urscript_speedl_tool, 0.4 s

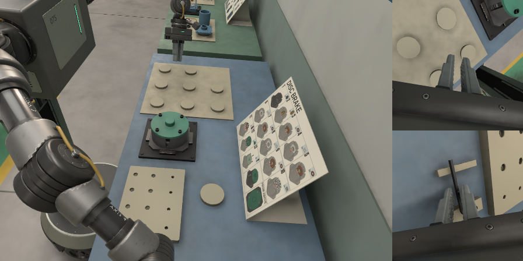R -93 751 251, -14 83 54, 3 -54 84, 14. L -42 583 1026, -2 90 -44, -74 -31 -60, 12. Base. Camera 769, 4 70 71, 100 -6 0

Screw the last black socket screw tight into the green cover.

speedl(in_tool([-0.003, 0.002, -0.044, 0.00, -0.10, 0.00]), a=5) # right
rq_move(222) # right
speedl(in_tool([0.000, 0.000, 0.000, 0.00, 0.00, 0.00]), a=5) # left
rq_move(134) # left
set_base([0.000, 0.000, 0.000])
